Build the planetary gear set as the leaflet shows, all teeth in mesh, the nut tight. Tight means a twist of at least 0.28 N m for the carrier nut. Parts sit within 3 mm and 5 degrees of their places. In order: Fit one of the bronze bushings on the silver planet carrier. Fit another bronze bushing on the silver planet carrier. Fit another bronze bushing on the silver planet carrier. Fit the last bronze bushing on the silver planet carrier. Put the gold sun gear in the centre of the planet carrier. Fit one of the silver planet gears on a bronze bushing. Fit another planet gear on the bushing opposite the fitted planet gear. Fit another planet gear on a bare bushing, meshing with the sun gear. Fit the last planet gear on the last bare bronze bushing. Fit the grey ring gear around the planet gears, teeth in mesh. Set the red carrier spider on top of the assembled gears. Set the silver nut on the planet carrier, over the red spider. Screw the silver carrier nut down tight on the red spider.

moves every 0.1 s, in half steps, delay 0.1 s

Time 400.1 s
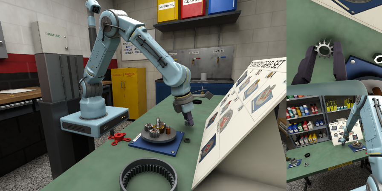C512 R543555381531595503510500400032e469455408

R450460456500528500500
R441476448500534500500e462478503
R439486448500536500500
R439490448500534500500
R439490448500534500500
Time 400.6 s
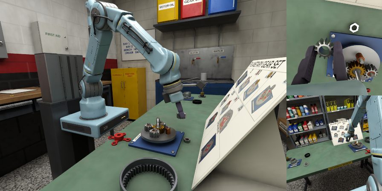C512 R528547369531595494481500402032e459449410

R444490452500532500500
R452492460502528501500
R466500472502520501500
R481508485499510502500
R495508494
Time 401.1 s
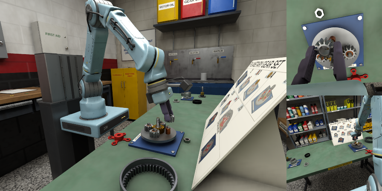C512 R516546358528595487458500409032e456447410

R498502499500502500500
hold
hold
R500510500
R500518500
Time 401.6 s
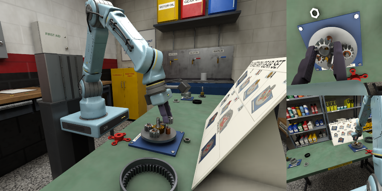C512 R515546358528595487456500410032e457447410

R500522500
R500522500
R500524500
R500524500
R500522500
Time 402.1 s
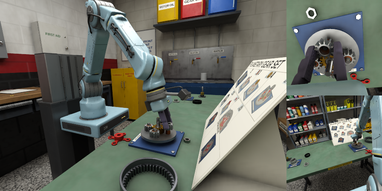C512 R515553358528595487456500410032e459450407

R500520500
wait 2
R500504500
hold
R500504500500500500510
R500504500500500500506
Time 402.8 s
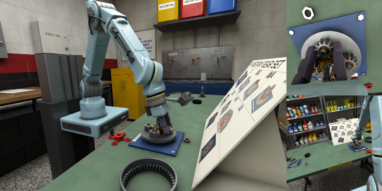C512 R515556358528595487457500410032e459451406

hold
hold
hold
hold
R500486500
R498472496500500500480
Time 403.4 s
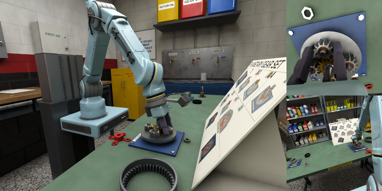C512 R515556358528595487457500410039e459451406

R495458489e480484508
R493452478498502499500
R485470451499504497500
R478488422499508497500
R470500402498510496500
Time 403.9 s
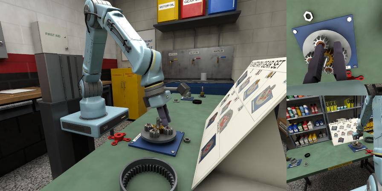C512 R513546350529595485455500411019e455450404

R468500398496510495500
R470502406498510496500e482532449
R476506423498508496500
R485514451
R493520478
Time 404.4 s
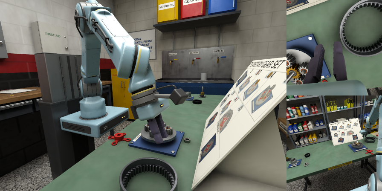C512 R505547326531593481447500415019e451458392

R499514494
hold
R500500500500502500500
R502500501
hold
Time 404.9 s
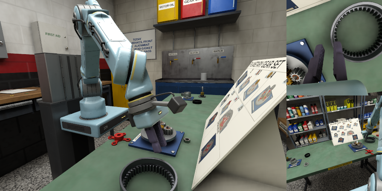C512 R505550324530593481446500416019e451459391

hold
hold
R500508500
R500518500
R500532500500498500500
R501540503
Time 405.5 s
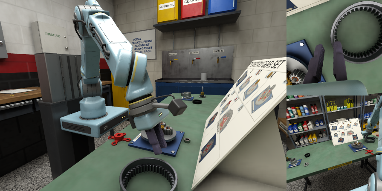C512 R505552324531593481447500415019e452460390

R502536504
R503522502
R502510501
R500504500
hold
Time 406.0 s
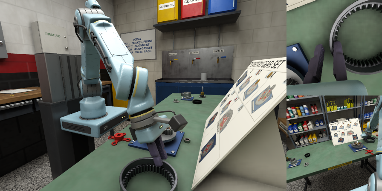C512 R506559325531593481447500415019e453463388

R500500500500500500482
hold
hold
hold
hold
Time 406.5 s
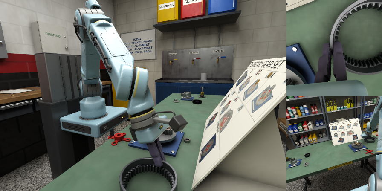C512 R505559325531593481447500415006e453463388

hold
hold
hold
R498488499
R498472499
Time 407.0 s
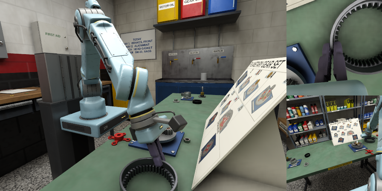C512 R505559325531593481447500415005e453463388

R501442498
R501416503496498502500
R500408517496494502500e483458539
R499418533497490501500e477458540
R501442562497480501500e477454545
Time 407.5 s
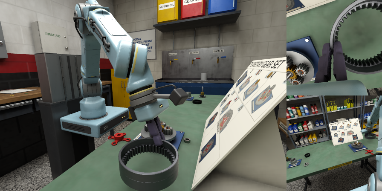C512 R506542327531593483450501414005e449454396

R505466591497470501500
R506482604497466501500
R505486605497466501500
R505488605497466501500
R504488607499466502500
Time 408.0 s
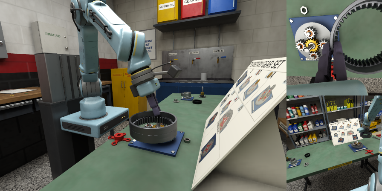C512 R507535352535593492476500403005e442443409

R505490603499466502500
R505496598498468499500e481480531
R504516575498476499500e488492511
R500534549498484499500e502502497
R502538526
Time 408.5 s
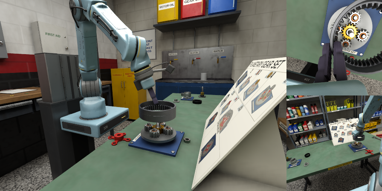C512 R508537377536593502504501400005e439439414

R499526509497498501500
R497512501
hold
hold
hold
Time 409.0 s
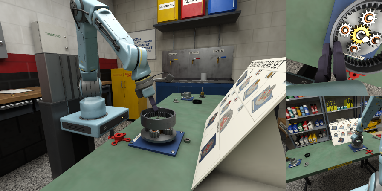C512 R508542379536593503506501400005e441440412

R500504500494500498500
R500512500491498499500
R500516500
R500518500
R498520499
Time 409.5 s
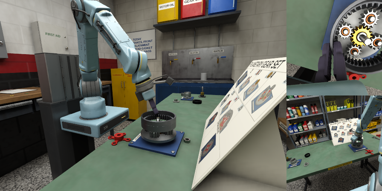C512 R509547379536593501507498400005e442441411

R498522499
R500518500
R499516502
R500508500
hold
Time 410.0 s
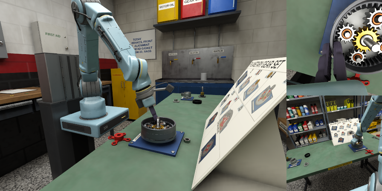C512 R509552379536593501507498400005e444444408

R498498499
hold
R500502500500500500510
R500502500500500500507
hold
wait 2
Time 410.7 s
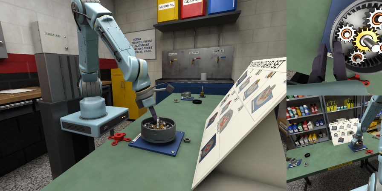C512 R508552379536593501507498400013e444444407

hold
R501488498
R499476497500500500533
R493462495
R486456493
R462470484501502503500
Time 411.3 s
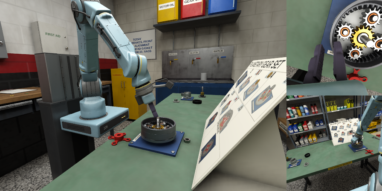C512 R508546378536593501507498400030e441440412

R438492474
R420502465501502506500e454498493
R411506461501502506500
R407508458501502506500
R412510462501502506500
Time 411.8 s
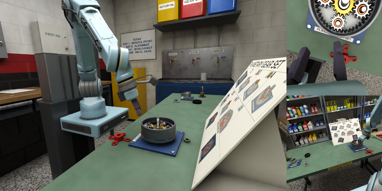C512 R488544370533595501505499400046e429439411

R429526469501502506500
R450540478
R478538490501500503500
R492528497
R500516500
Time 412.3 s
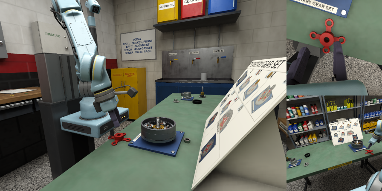C512 R474552364529596501504500400046e426443405

hold
hold
hold
R500508500
R502518501
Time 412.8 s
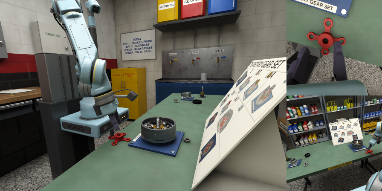C512 R474554364529596501504500400046e426443404

R502532504
R502542504
R501536503
R501524503
hold
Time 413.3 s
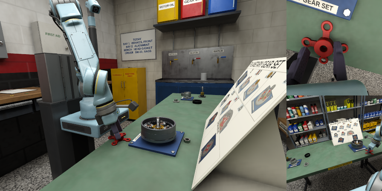C512 R474563364529596501504500400046e427447398

hold
R500500500
R500500500500500500460
R500500500500500500460
R500500500500500500460
R500500500500500500461
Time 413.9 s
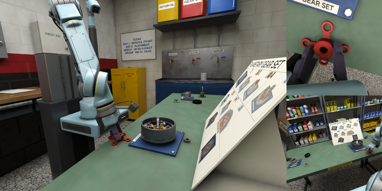C512 R474563365529596501504500400033e428447398

hold
hold
hold
hold
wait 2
R500488500
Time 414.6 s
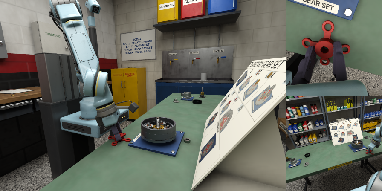C512 R474563365529596501504500400033e428447398

R500472500
R500446500e486474534
R504424501
R526418498500502500500
R554426496500506500500
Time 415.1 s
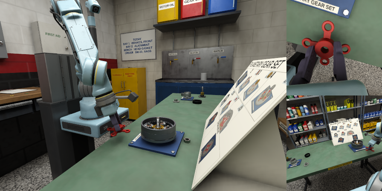C512 R475550365529596501504500400033e426440408

R578446493500508500500
R593460491500510500500
R599470490500512500500
R596474491500512500500e549514492
R577490494500508500500
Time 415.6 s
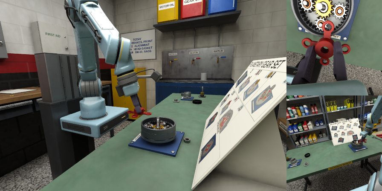C512 R498537362529596498495500400033e440441411

R558506494501506498500
R531518497
R511522498
R502516501
hold
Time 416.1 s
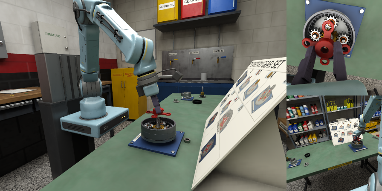C512 R509540362529596498491500400033e445444408

hold
hold
R498508499500502500500
R497518501
R499528502
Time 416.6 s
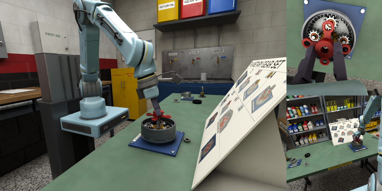C512 R509542362529596497490500400033e446445407

R500534500
R500532500
R500522500
R500514500
R500514500
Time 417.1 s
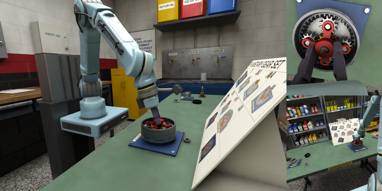C512 R509550362529596497490500400033e448448404

hold
hold
R500502500500500500510
R500502500500500500506
hold
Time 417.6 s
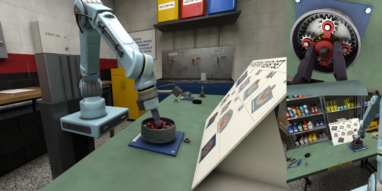C512 R509551361529596497490500400039e448448403

hold
hold
R500500500
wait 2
R500488500
R499472497
R501450498499494502500
R503438499499488502492e480482518
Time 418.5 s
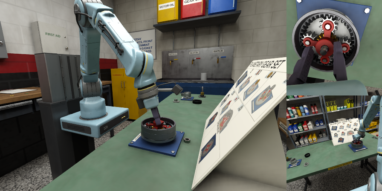C512 R509546361529596498491500400039e447446406

R508454503498478499500
R510476500498466499500
R519494501497448501500
R522500503497434501500
R524504504497428501500
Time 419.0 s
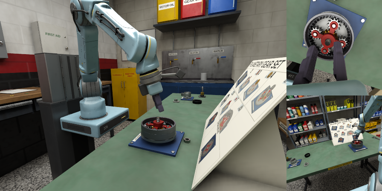C512 R512538362528596505526498403031e444448402

R524504504496426502500
R524504504494426501500e510534461
R524504504496424499500
R520506502497426501500
R522506503496426502500
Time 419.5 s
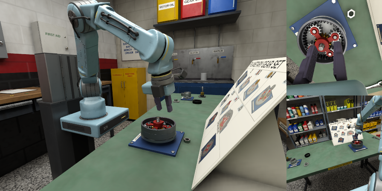C512 R519539363518596519583495444031e448457392

R522504503496426502500
R520504502497426501500
R520506502496428499500e529532483
R522506500496426499500e531532487
R522504500497426501500e536528493
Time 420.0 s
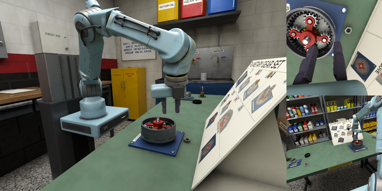C512 R524540363502597523599496512031e456466387

R522504500494426501500e538524497
R522506500494426501500
R523508499497426501500
R523516499497426501500
R523530499496430499500
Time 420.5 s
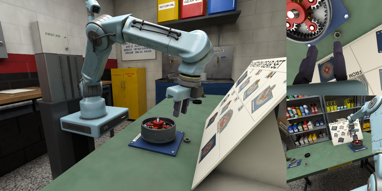C512 R531542363487598515567498574031e467472388

R516544499496448499500
R508554498497468501500
R503548499e507526486
R502534501
R500516500500500500500
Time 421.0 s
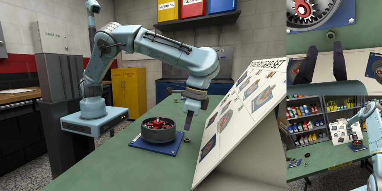C512 R534554363482598507538500592031e471478386

hold
R500500500
hold
R500502500
R500508500
R499518502
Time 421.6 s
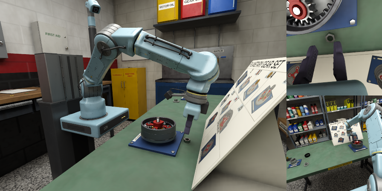C512 R534555363482598507538500592031e471479386

R499532502500498500500
R497542501
R497536501
R498522499
R499510497
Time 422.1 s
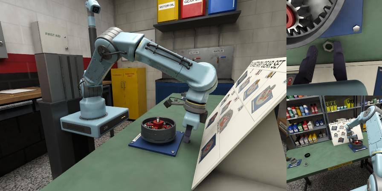C512 R533564363482598507537500593031e472482384

hold
R500500500
R500500500500498500469
R500500500
hold
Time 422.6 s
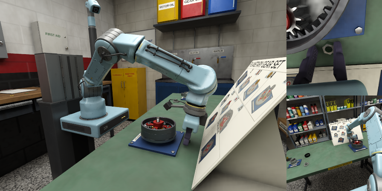C512 R533565363482598507537500593025e472483384

hold
hold
hold
hold
hold
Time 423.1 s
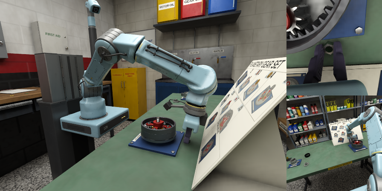C512 R533565363482598507537500593018e472483384

R500488500
R500472500
R499446502500502500500
R497428501500504500500e487466513
R489428502500516500500
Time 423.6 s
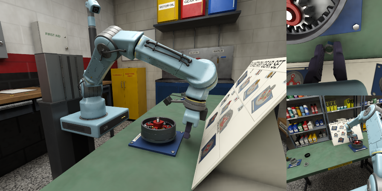C512 R533556363482598507537500593018e470477386

R479444502500528500500
R476460503500534500500
R476472503500534500500
R476482503502534501500
R473484504502536501500
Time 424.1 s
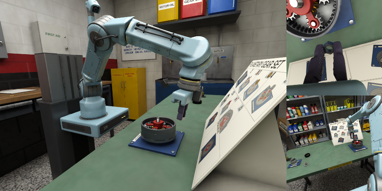C512 R527544364485598511561500579018e463469388

R475486505500536500500
R476488503500536500500e471484500
R476488503500536500500
R474490502500536500500
R475488505500534500500
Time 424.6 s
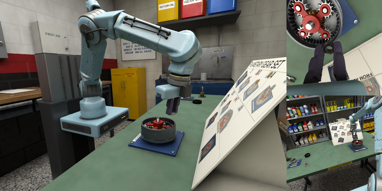C512 R520540365490598516585500553018e455463389

R476488503500534500500
R476490503500536500500
R474494502502536501500
R476502503502534501500
R479512502500532500500
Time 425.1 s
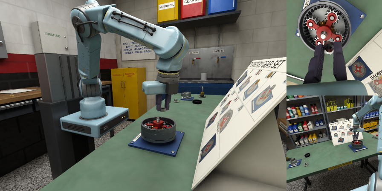C512 R514538365496598519598500521018e449457392

R486520503500520500500e485498494
R493522500500508500500
R498516499
hold
hold
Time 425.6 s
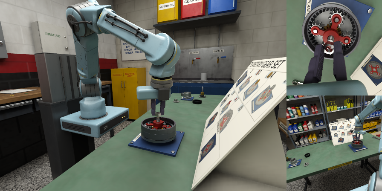C512 R511542366498598519600500508018e447458391

hold
R501506503
R501510506
R501510503
R500508500
